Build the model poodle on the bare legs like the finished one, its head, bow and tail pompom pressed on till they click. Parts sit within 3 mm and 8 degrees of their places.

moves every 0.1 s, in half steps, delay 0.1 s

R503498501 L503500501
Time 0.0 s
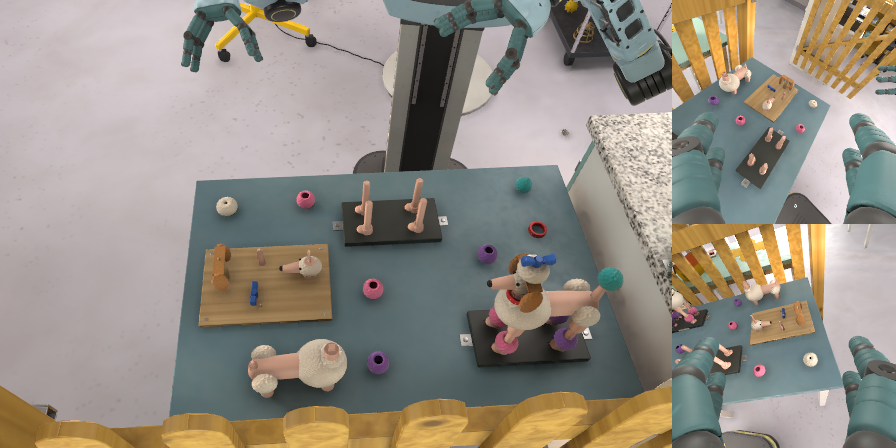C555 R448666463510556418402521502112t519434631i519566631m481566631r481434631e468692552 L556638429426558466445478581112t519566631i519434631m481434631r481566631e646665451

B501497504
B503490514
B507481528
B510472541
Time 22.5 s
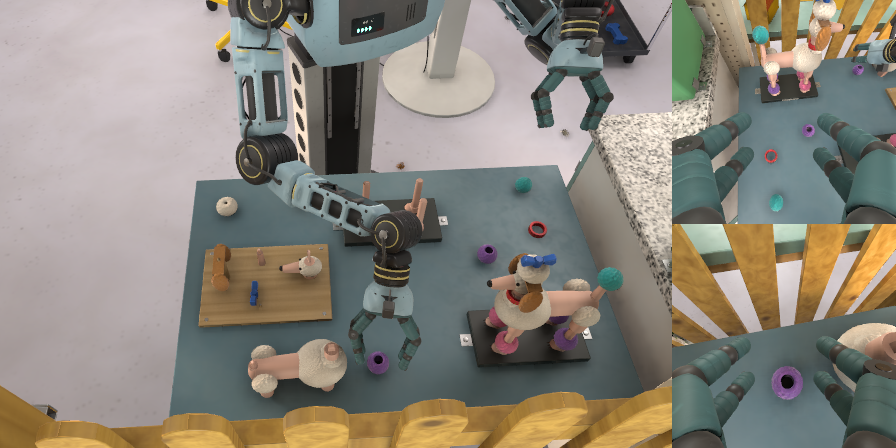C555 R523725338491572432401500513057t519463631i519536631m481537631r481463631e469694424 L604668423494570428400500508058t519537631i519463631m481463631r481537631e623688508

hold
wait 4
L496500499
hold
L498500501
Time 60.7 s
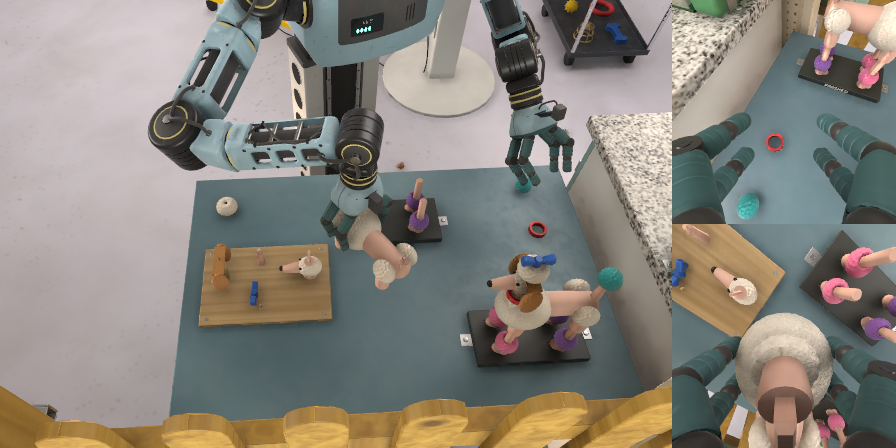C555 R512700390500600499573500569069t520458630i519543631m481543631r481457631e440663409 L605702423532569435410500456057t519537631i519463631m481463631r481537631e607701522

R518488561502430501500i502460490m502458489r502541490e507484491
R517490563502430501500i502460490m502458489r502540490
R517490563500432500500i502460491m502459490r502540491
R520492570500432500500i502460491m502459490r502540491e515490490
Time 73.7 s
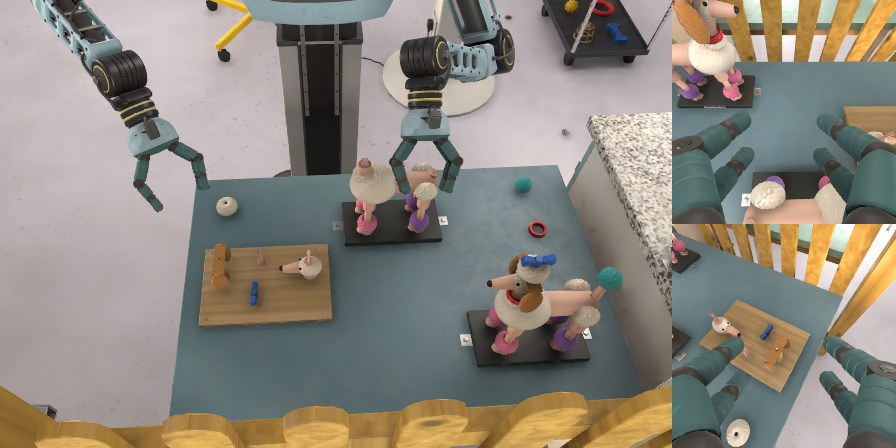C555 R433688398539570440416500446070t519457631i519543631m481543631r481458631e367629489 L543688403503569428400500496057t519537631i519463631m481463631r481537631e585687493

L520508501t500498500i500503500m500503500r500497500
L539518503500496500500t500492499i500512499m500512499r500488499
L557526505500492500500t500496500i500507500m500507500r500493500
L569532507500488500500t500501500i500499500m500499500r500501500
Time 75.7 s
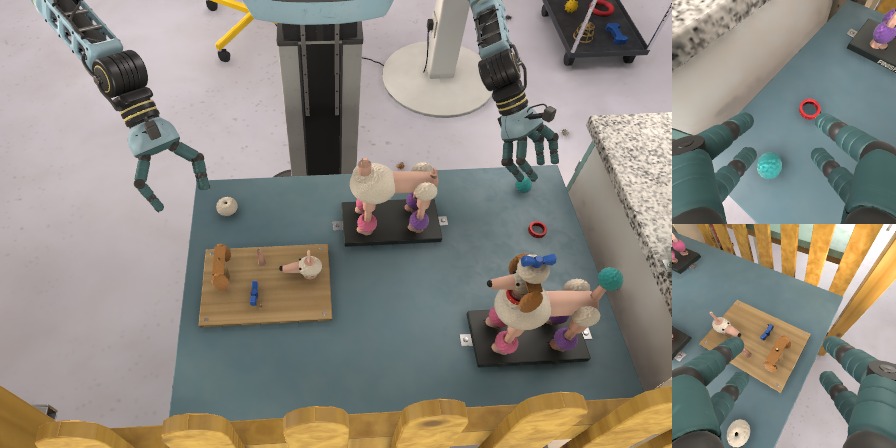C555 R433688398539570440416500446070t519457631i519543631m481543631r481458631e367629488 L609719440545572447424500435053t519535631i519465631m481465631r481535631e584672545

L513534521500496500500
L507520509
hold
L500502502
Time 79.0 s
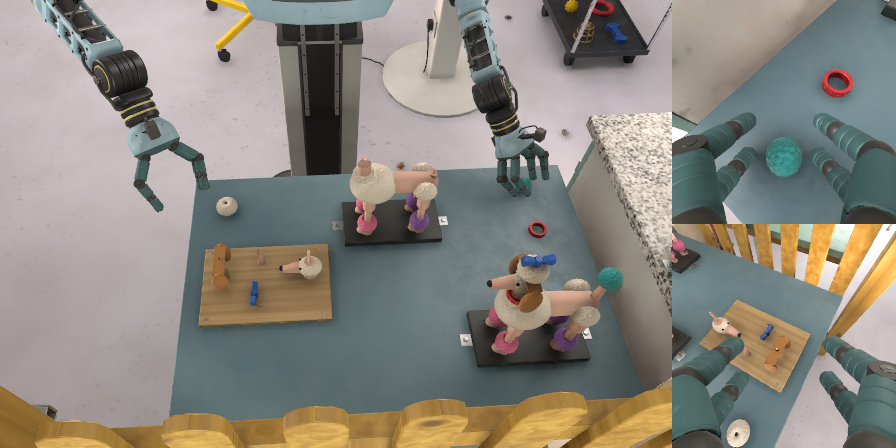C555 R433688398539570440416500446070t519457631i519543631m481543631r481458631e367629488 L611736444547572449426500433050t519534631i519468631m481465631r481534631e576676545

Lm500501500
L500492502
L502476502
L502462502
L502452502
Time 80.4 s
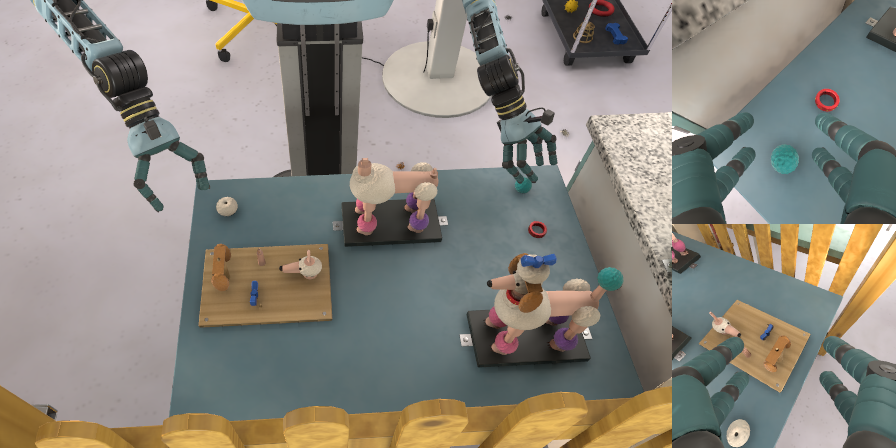C555 R433688398539570440416500446070t519457631i519543631m481543631r481458631e367629488 L611724444547572449426500433054t519535631i519465631m481464631r481536631e579673548

L500552498
L500566498e486522486
L498562500e488518485
L498542500
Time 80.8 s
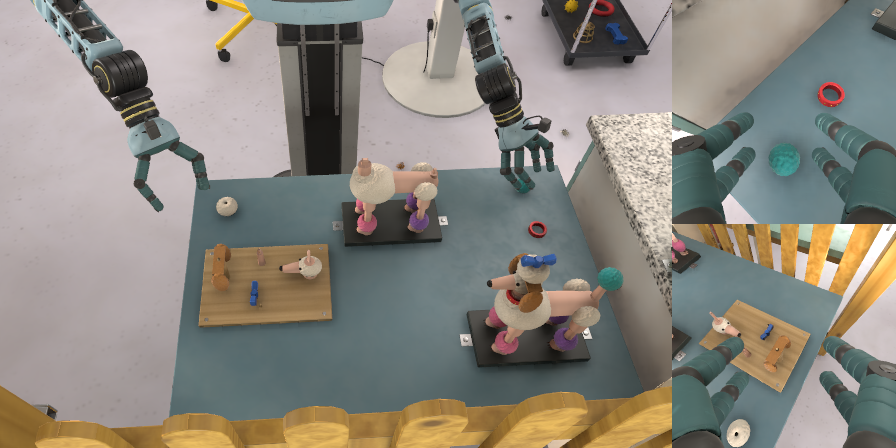C555 R433688398539570440416500446070t519457631i519543631m481543631r481458631e367629488 L611729444547572449426500433054t519535631i519465631m481464631r481536631e577675546

L498522502
hold
L500502502t500494500i500506500m500506500r500494500
Lt500488500i500512500m500512500r500488500
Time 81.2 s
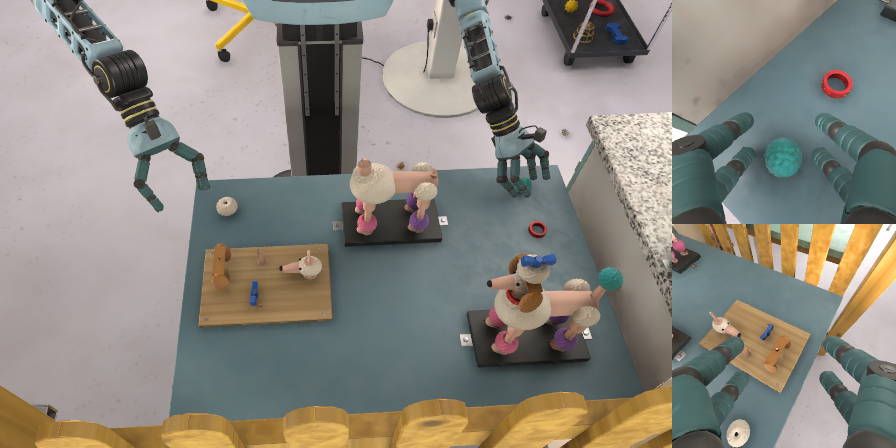C555 R433688398539570440416500446070t519457631i519543631m481543631r481458631e367629488 L611736443547572449426500433054t519535631i519465631m481464631r481536631e576677545

Lt500488500i500512500m500512500r500488500
Lt500495499i500507499m500507499r500493499
Lt500481493i500528489m500529489r500471489
Lt500494498i500507498m500508498r500492498
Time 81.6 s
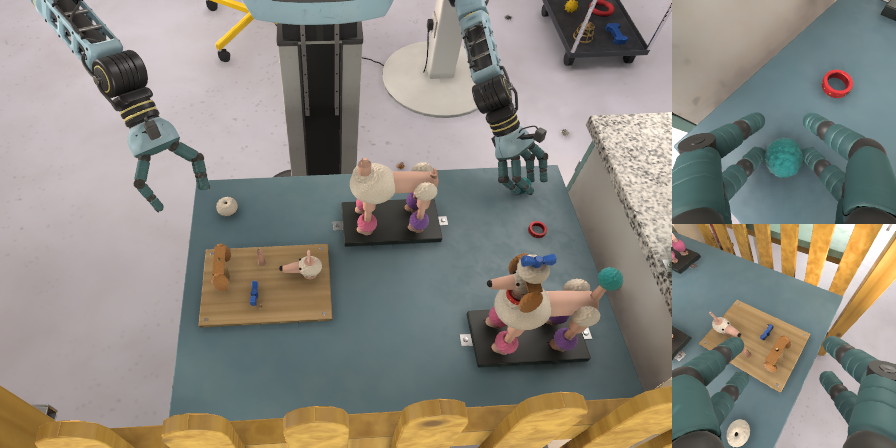C555 R433688398539570440416500446070t519457631i519543631m481543631r481458631e367629488 L611736443547572449426500433032t519524631i519476631m481475631r481525631e576677545

Lt500483494i500524490m500528489r500471488
Lt500507504i500489505m500502501r500498501
Lm500502501
Lt500511504
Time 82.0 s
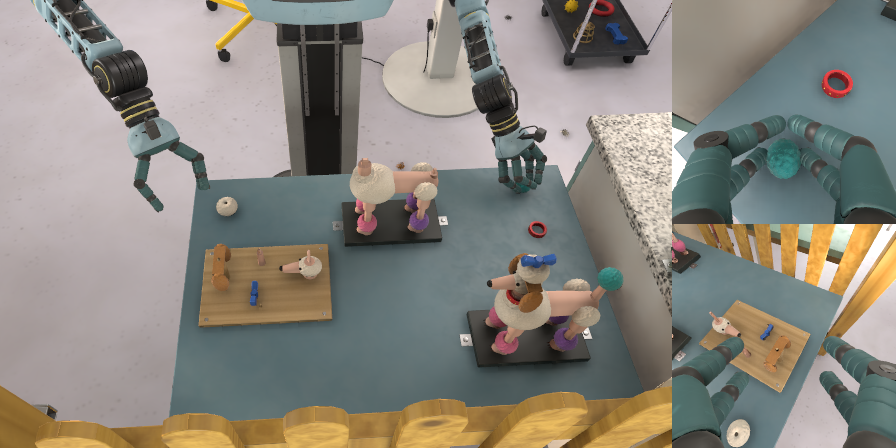C555 R433688398539570440416500446070t519457631i519543631m481543631r481458631e367629488 L611736443547572449426500433000t519511627i519494625m481478630r481522630e576677545

Li500492502m500503500
Lr500497500
Lm500504500
Lr500496499
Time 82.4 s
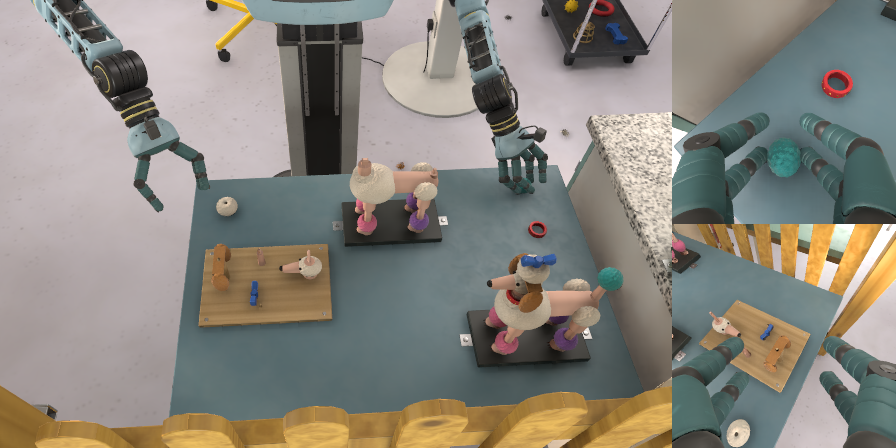C555 R433688398539570440416500446070t519457631i519543631m481543631r481458631e367629488 L611736443547572449426500433026t519521631i519479631m481477632r481523632e576677545

Lm500504499
L498486500
L496460497
L486432484500502500500m500505498r500496498e518490500
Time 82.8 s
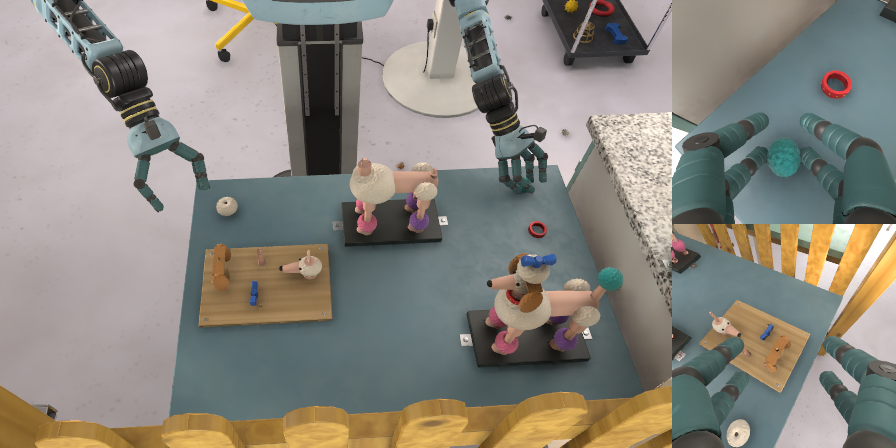C555 R433688398539570440416500446070t519457631i519543631m481543631r481458631e367629488 L611735443547572449426500433027t519522631i519479631m481477632r481523632e576676545

L472410467500504500500r500495498e527496488
L459404449500508500500e534506469
L451404432500512500500
L443412419500518500500r500495499
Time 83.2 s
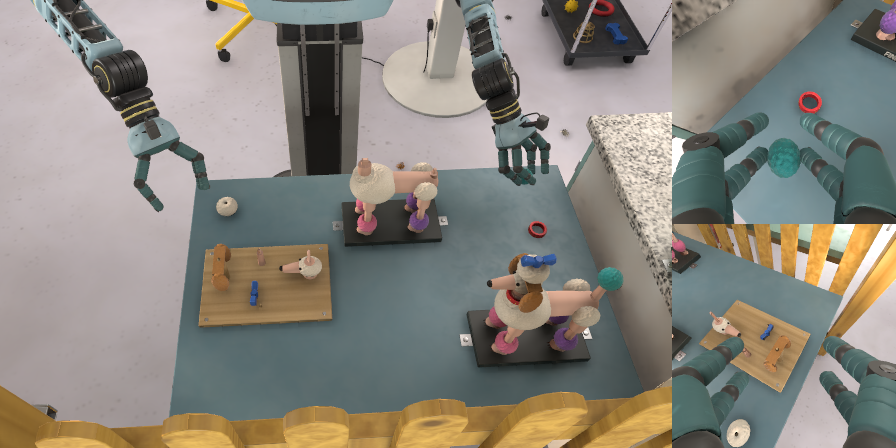C555 R433688398539570440416500446070t519457631i519543631m481543631r481458631e367629488 L607723439546572448425500434027t519522631i519479631m481478631r481522631e580676544

L434420414500522500500m500505499
L424428415500524500500r500494499e537528410
L413434421500526502500e532524405
L406438428500528502500m500506499e522522406
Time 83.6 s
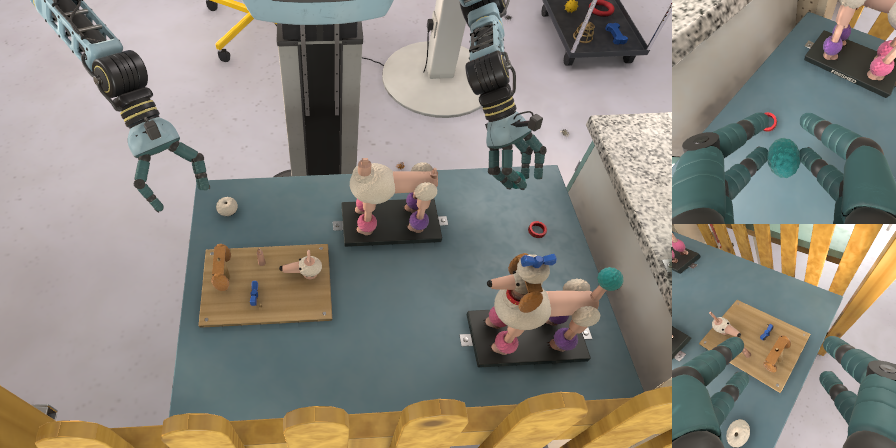C555 R433688397539570440416500446070t519457631i519543631m481543631r481458631e367629488 L595708423539572443417501444027t519522631i519479631m481478631r481522631e586681531

L396444433498530502500m500506498e510522406
L391448440498530500500e500522407
L384452449498530500500e490522409
L379456455498532500500m500506498e480520410
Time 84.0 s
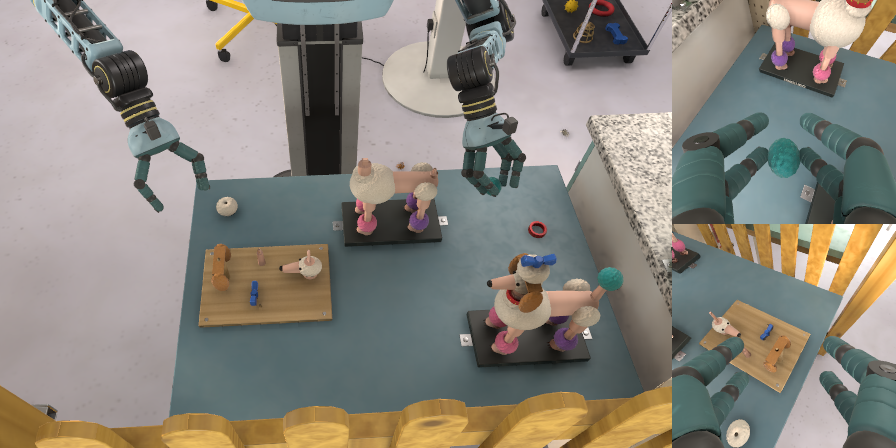C555 R433688397539570440416500446070t519457631i519543631m481543631r481458631e367629488 L577698412529572437409501458027t519522631i519479631m481478631r481522631e588685515

L376460464500532502500r500494498e471520415
L371464470500534502500e463518420
L368468479500534502500m500506499e458514427
L367472485498534502500e455512433
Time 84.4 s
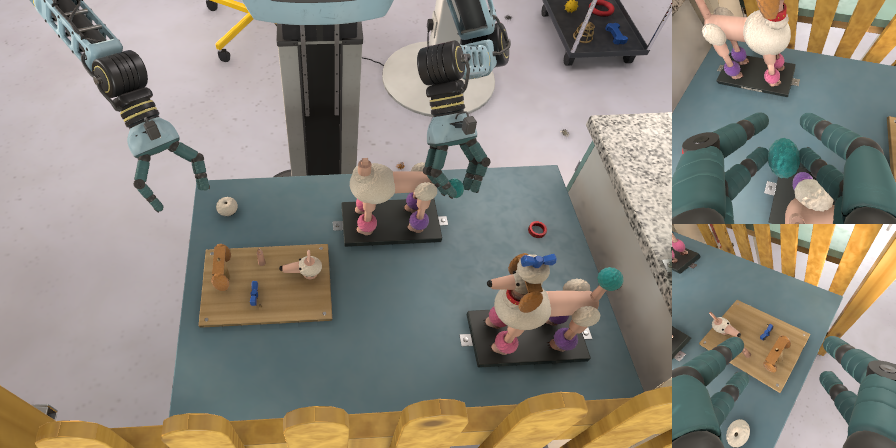C555 R433688397539570440416500446070t519457631i519543631m481543631r481458631e367629489 L556692405518572433403501475027t519522631i519479631m481478631r481522631e584688500

L365476489498536502500e452510440
L365482487498536502500r500494499e448508440
L365490483500536502500e442506441
L366496477500536502500e438502442
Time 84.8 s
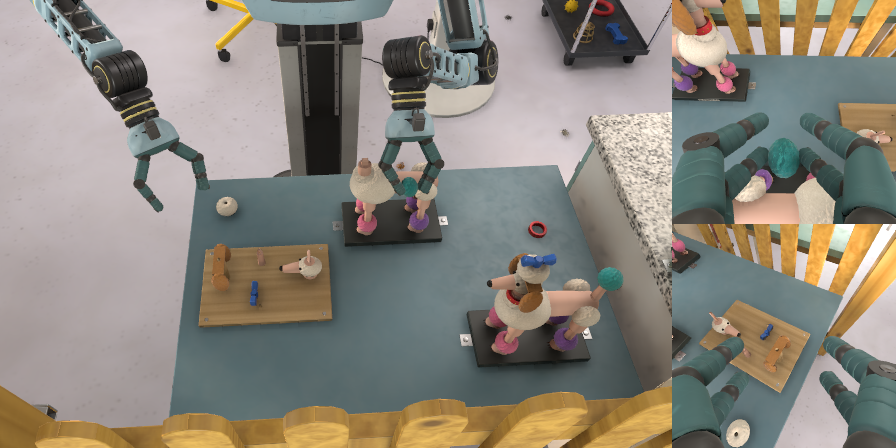C555 R433688397539570440416500446070t519457631i519543631m481543631r481458631e367629489 L536689403506572431400501492027t519522631i519479631m481478631r481521631e576690489

L365500471500534502500e436500444
L365506471498534502500m500507498e437496448
L365512473498534502500e437494454
L368520477499534504500e440492459
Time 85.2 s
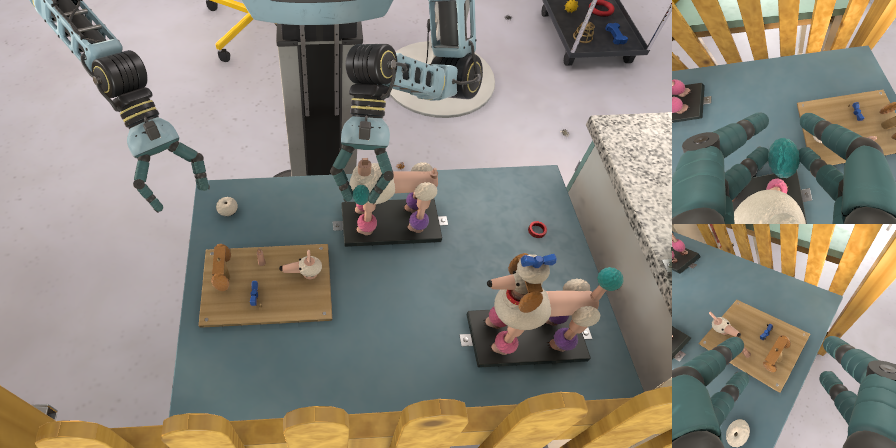C555 R433688397539570440416500446070t519457631i519543631m481543631r481458631e367629489 L511689398492572432401501514027t519522631i519479631m481478631r481521631e566690479

L368528479501534504500e441490465
L369536483500532502500e442490471
L371544485500532502500e440488476
L375554488498528502500e443490481
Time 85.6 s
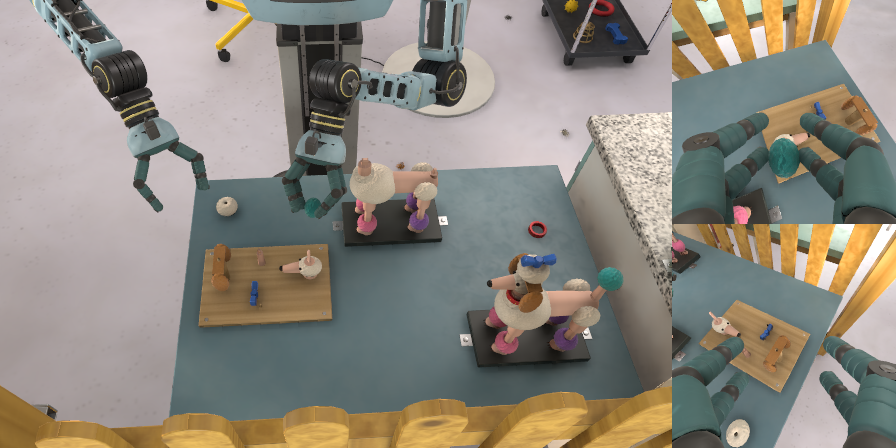C555 R433688397539570440416500446070t519457631i519543631m481543631r481458631e367629489 L489694394479573434405501531027t519522631i519479631m481479631r481521631e556688472

L382566493499524504500
L397576497499518504500
L413584501501514504500r500494498
L436586502500510502500
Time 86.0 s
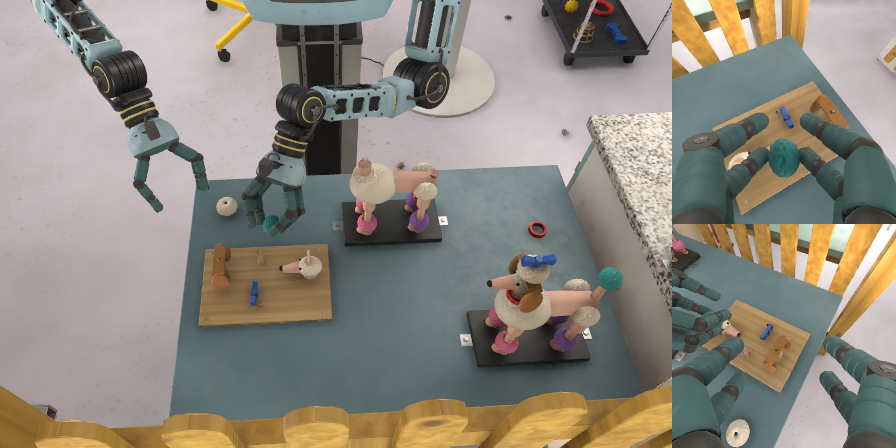C555 R433688397539570440416500446070t519457631i519543631m481543631r481458631e367629489 L470705392471572437410501543027t519522631i519479631m481479631r481521631e546687470

L460580503
L478564505
L491538505
hold
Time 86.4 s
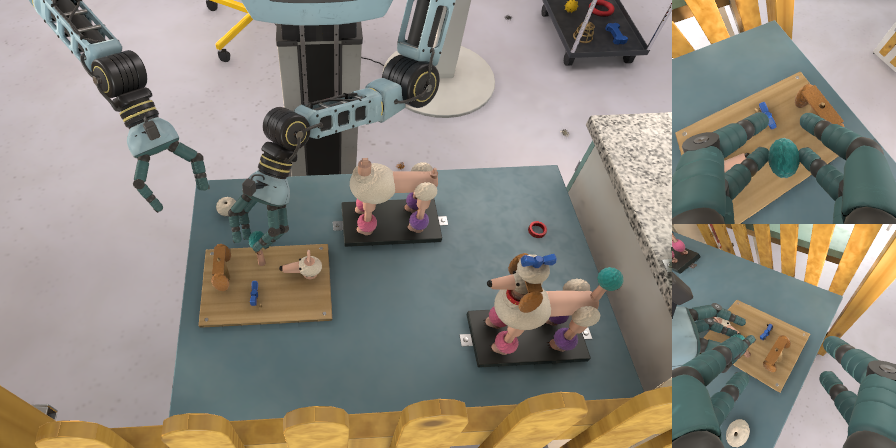C555 R433688397539570440416500446070t519457631i519543631m481543631r481458631e367629489 L463717392469572439411501546027t519522631i519479631m481479631r481521631e541687471

hold
hold
Lr500492498
L502500502
L504502501
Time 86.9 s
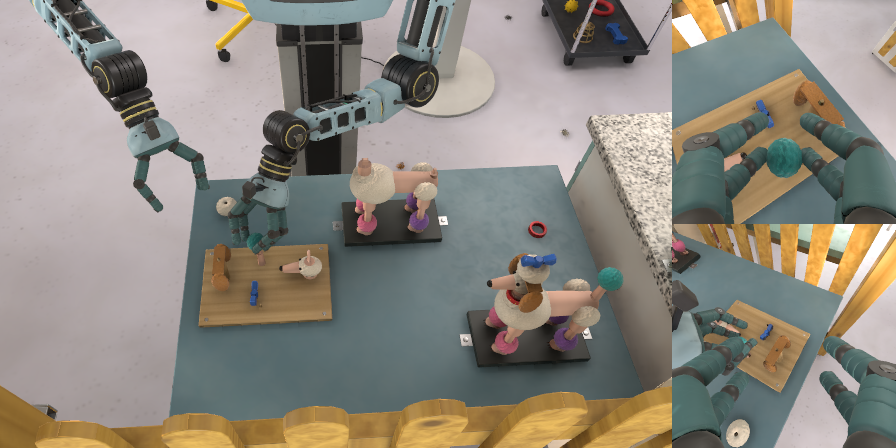C555 R433688397539570440416500446070t519457631i519543631m481543631r481458631e367629489 L463719392468572439411500546027t519522631i519479631m481477631r481523631e541687472

L506506499498500502500m500509498r500491498
L506508499m500510498r500490498e508498497
L504510499
L502510502m500511498r500489498
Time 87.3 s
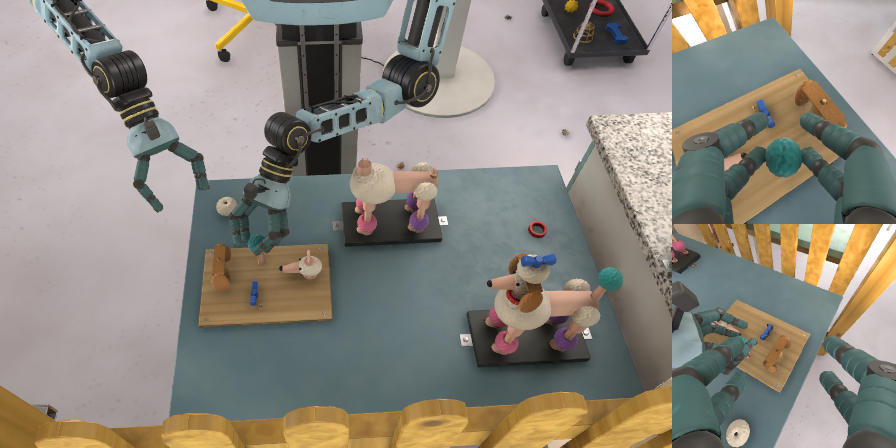C555 R433688397539570440416501446070t519457631i519543631m481543631r481458631e367629489 L463719392468572438411500546027t519522631i519479631m481476632r481524631e542687472

L502512502m500512497r500489497
L502512502r500488497
L502512502
L502510502m500513496
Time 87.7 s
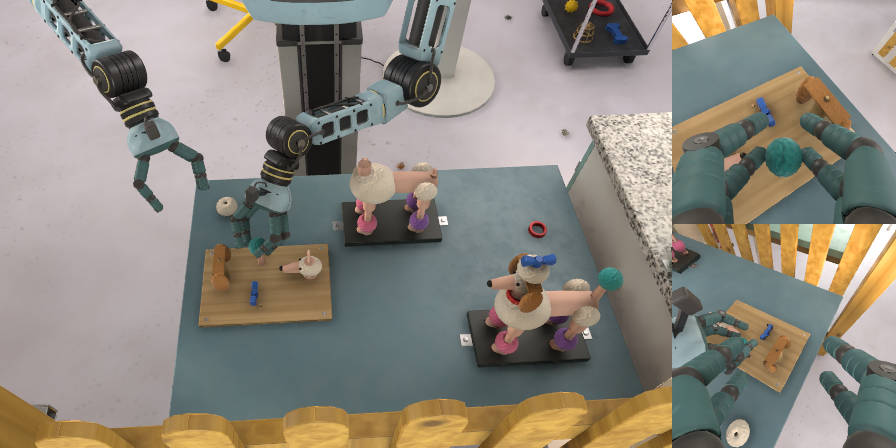C555 R433688397539570440416501446070t519457631i519543631m481543631r481458631e367629489 L463722392468572438411500546027t519522631i519479631m481476632r481524632e542687472

L503510504m500514496r500487496
hold
Lr500486496
L500500502m500515495
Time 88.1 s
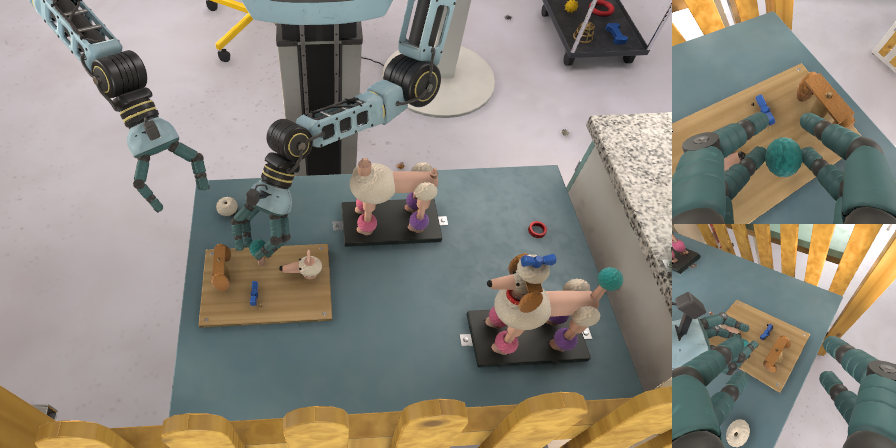C555 R433688397539570440416501446070t519457631i519543631m481543631r481458631e367629489 L463723392468572438411500546027t519522631i519479631m481476632r481523632e542687472

hold
Lr500485495
Lm500516495
L502500502r500484495
L502504502
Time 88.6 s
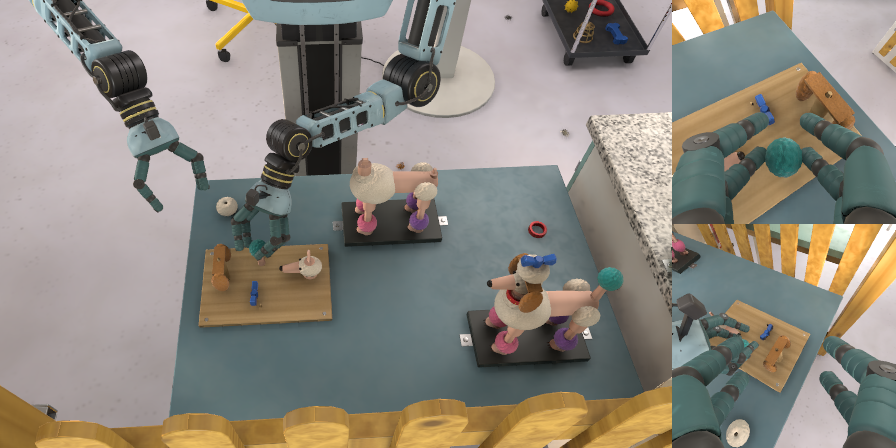C555 R433688397539570440416500446070t519457631i519543631m481543631r481458631e367629489 L463724392468572438411500546027t519522631i519479631m481477632r481523632e542687472

L502506502m500517494
L502508502r500483494
L502510502m500518494
hold
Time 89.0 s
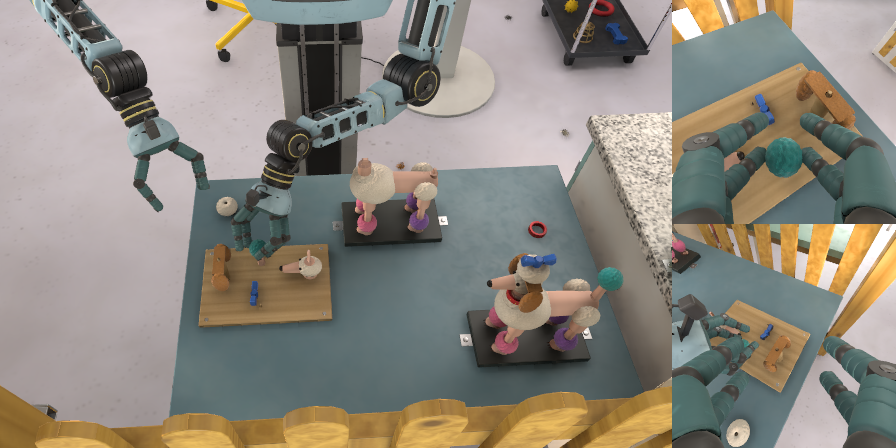C555 R433688398539570440416500446070t519457631i519543631m481543631r481458631e367629489 L463724392468571438411500546027t519522631i519479631m481477631r481523632e542687472

Lr500482494
Lm500519494
hold
Lr500481494
Lm500520494
L502512502m500520493
L502516502r500480494
Lm500521493
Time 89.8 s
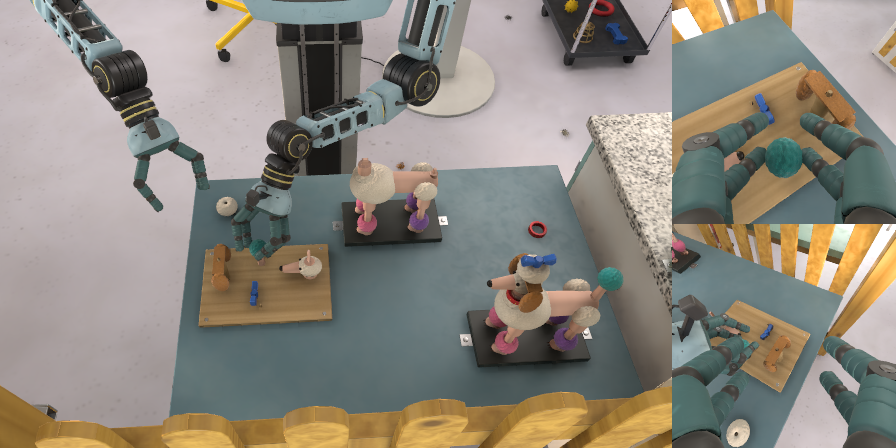C555 R433688398539570440416500446070t519457631i519543631m481543631r481458631e367629488 L463724392468571438411500546027t519522631i519479631m481477631r481523631e542687472

hold
Lr500479494
Lm500522493
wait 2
L502508502m500523493r500478493
L502500502
L504478501
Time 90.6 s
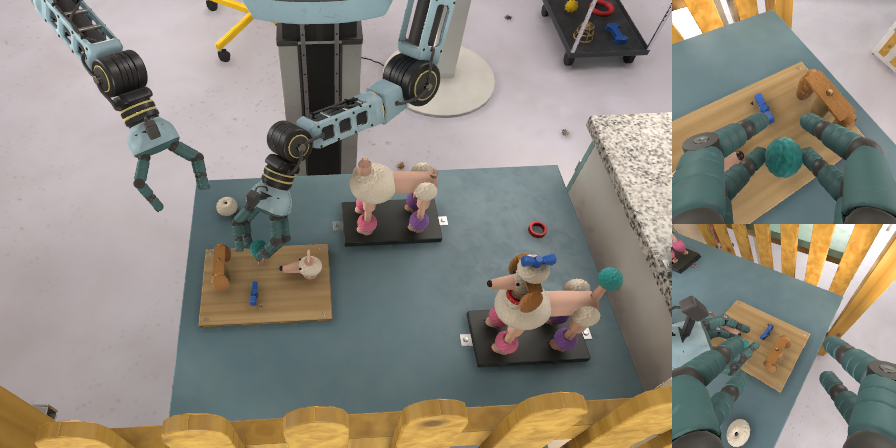C555 R433688398539570440416500446070t519457631i519543631m481543631r481458631e367629488 L463724392467571438411500546027t519522631i519479631m481477631r481523631e542687472

L506452501m500524492
L521424505500502500500r500477493e523498489
L540408511498504500500r500476492e539500487
L565406516500510500500m500524491
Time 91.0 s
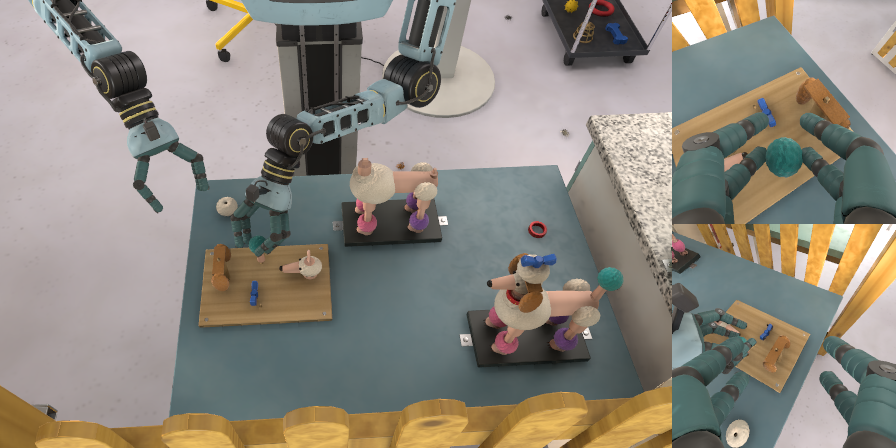C555 R433688397539570440416501446070t519457631i519543631m481543631r481458631e367629489 L464720392468572438411500546027t519522631i519479631m481477632r481523632e543687472

L583408517500514500500
L597414520500518500500m500525491r500475491
L606422522500520500500m500525490
L610428526500520500500e600490507
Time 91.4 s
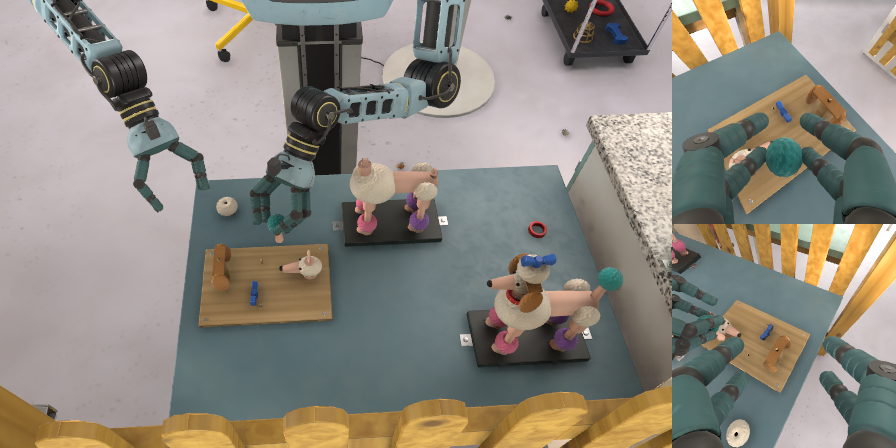C555 R433688397539570440416501446070t519457631i519543631m481543631r481458631e367629489 L476703394463572441415500552027t519522631i519479631m481477632r481523632e554688471

L615432527500522500500r500474490
L617436529500522498500
L619440531500522498500m500526490
L619444533500522500500m500526489r500473489
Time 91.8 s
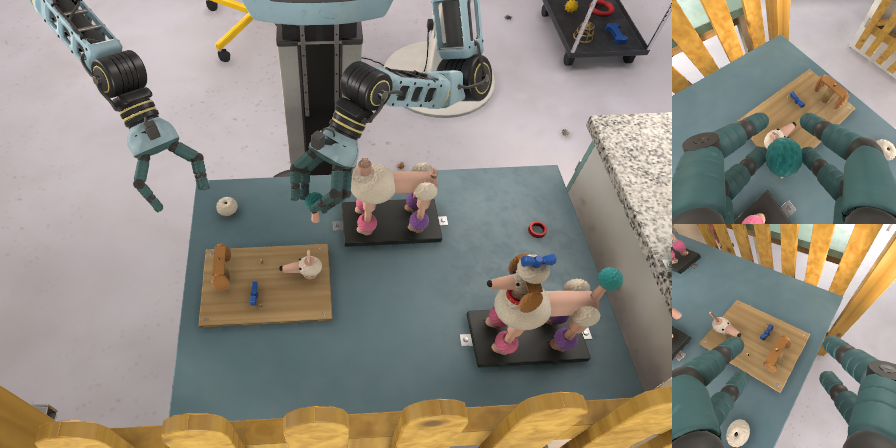C555 R433688397539570440416501446070t519457631i519543631m481543631r481458631e367629489 L494692399456572446422499562027t519522631i519479631m481477632r481523632e571686473

L620448535500522500500
L620450537500522500500
L620452539500522498500m500527489
L620456541500522498500m500527488r500472488
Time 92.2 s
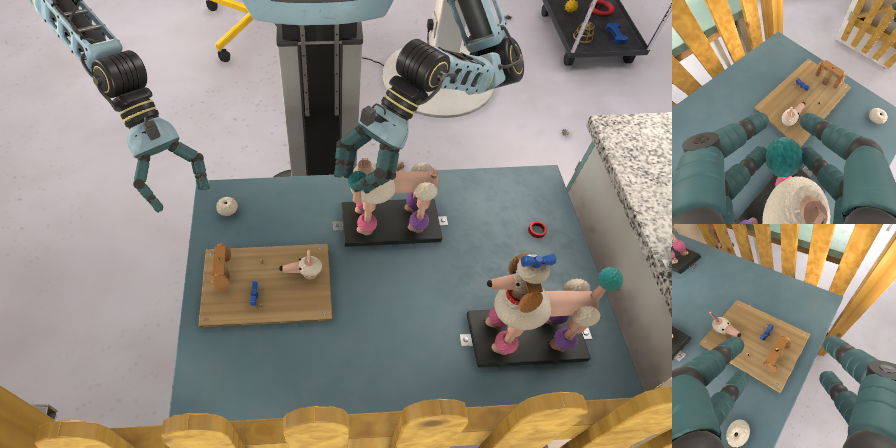C555 R433688397539570440416501446070t519457631i519543631m481543631r481458631e367629489 L514683404450571451430499571027t519522631i519479631m481477632r481523632e587681479

L621460543500522500500
L619464547500520500500
L616470551500518500500
L600484554500514498500m500528488r500471487
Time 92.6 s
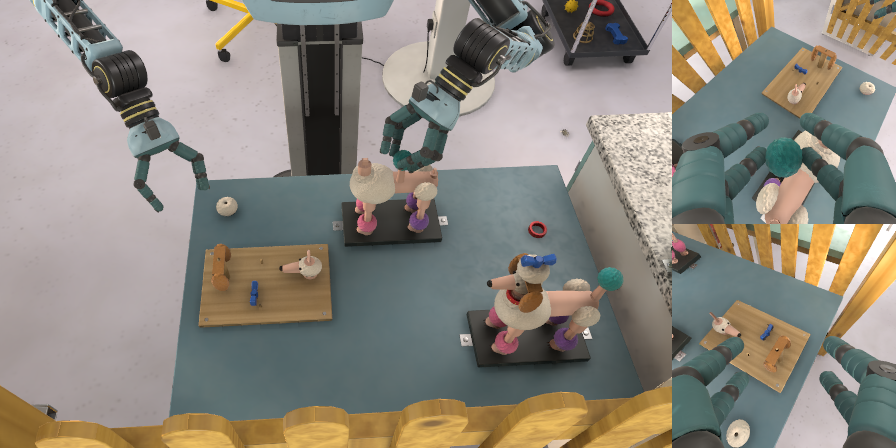C555 R433688397539570440416501446070t519457631i519543631m481543631r481458631e367629489 L531677410445572457438500578027t519522631i519479631m481477632r481523632e601674490

L579502550m500528487
L551522538
L527534525
L512528513m500529487r500471487
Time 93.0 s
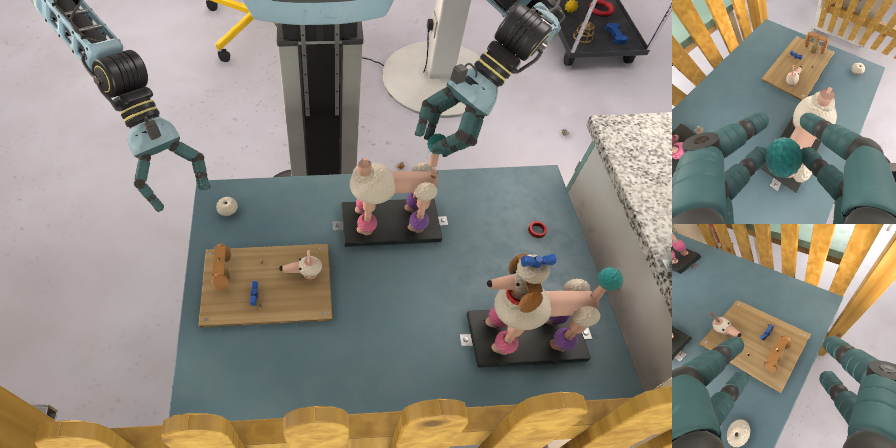C555 R434688398539570440416500446070t519457631i519543631m481543631r481458631e367629489 L547676419442572461444500583027t519522631i519479631m481477631r481523632e606670504

L505516507r500471486
L503506504500502500500r500470486
Lm500530486
hold
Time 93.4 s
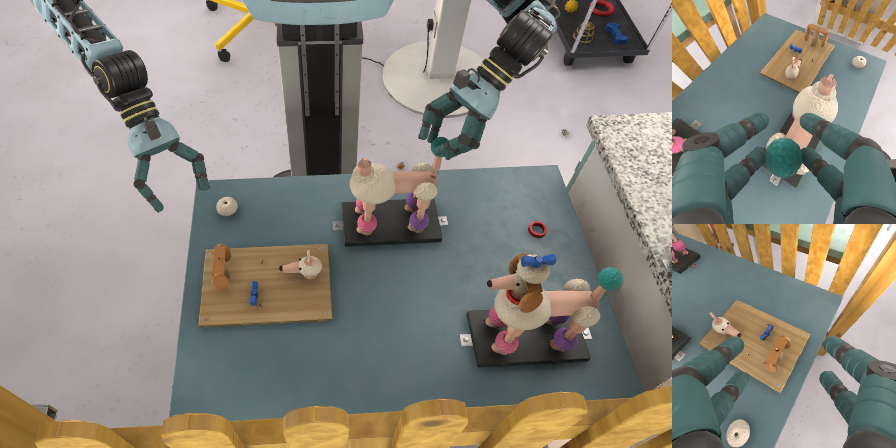C555 R433688397539570440416500446070t519457631i519543631m481543631r481458631e367629489 L549679420442572461444500583027t519522631i519479631m481477631r481523631e605671507

Lr500470486
L500500502m500531486
L499504504
L499510504
L499512504m500531485r500469485
